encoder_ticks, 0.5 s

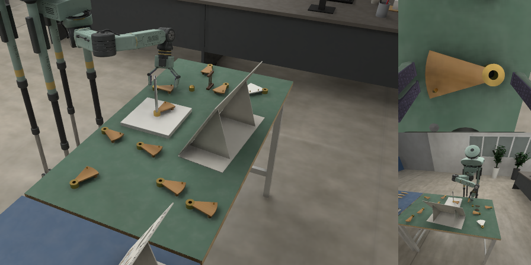R joints 33 103 -95 121 -90 99 -25, 629 106 20, 14 -35 -93, -93 -37 0, 120. Torso joints 613. Base. Camera 1643 -1233 947, -42 70 -58, 85 52 1
2421,3224,967,3425,1022,3175,1769,120,613,0,0,2048

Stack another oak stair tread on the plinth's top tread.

2419,3221,960,3426,1016,3171,1771,93,613,0,0,2048
